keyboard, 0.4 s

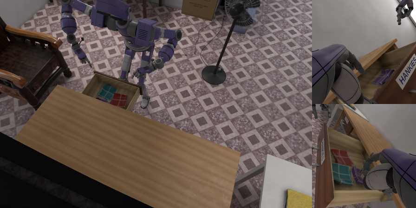R -557 1313 1178, 15 97 -21, 55 -26 -79, 0, tips 33 78 94, 29 110 121, 6 41 64, -10 38 59. L -143 1355 1071, -56 78 -28, 70 62 35, 43, tips 15 -5 125, 15 -83 125, 6 -43 74, -10 -40 66. Base. Camera 2184, 1 86 52, 100 -1 0

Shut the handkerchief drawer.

L> a17 f54 w20 k3 q3 j5 x8 thumb 0 -4 0 index 0 6 0
